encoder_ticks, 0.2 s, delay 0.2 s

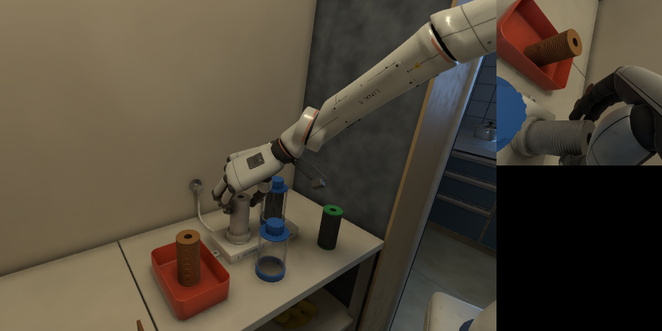R joints 13 11 120 62 27 -143, 657 -66 945, 39 -32 -87, 60 80 -3, 48, tips 21 30 176, 34 100 178, 9 100 178, -14 61 79, -31 60 72. Torso joints 496. Base. Camera 271 488 1326, 51 -78 -37, -82 -57 6
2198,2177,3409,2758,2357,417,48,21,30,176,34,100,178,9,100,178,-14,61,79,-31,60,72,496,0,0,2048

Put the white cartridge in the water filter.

2198,2185,3412,2785,2353,390,33,23,48,173,33,91,176,9,91,175,-14,61,79,-31,60,72,496,0,0,2048
